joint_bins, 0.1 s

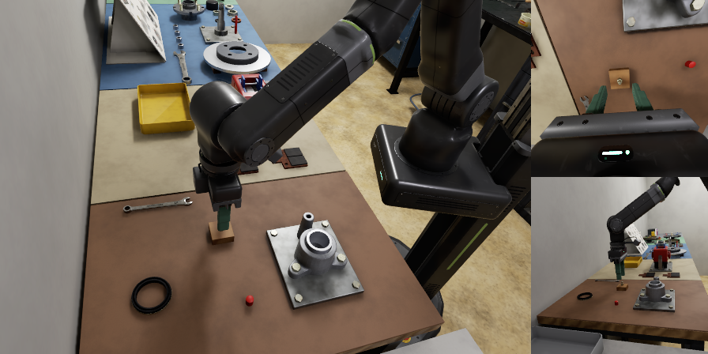R joints -40 51 71 0 59 18, 550 324 68, 0 -1 -100, -37 93 -1, 46. Torso joints 492. Camera 478 750 580, -1 -73 -69, -99 -9 10

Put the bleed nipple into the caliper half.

128 130 129 128 125 128 76 128
